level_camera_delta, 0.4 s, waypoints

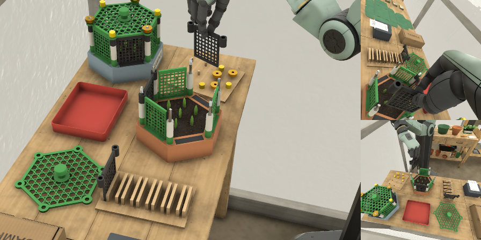R 87 734 1169, -5 100 -4, -80 -6 -60, 0, tips 19 47 148, 23 66 150, 8 54 76, -14 52 67. Camera 1038, 2 67 75, 100 -3 0

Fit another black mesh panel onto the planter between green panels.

R502509504501498499501t502514495i501486495m500499501r500500500
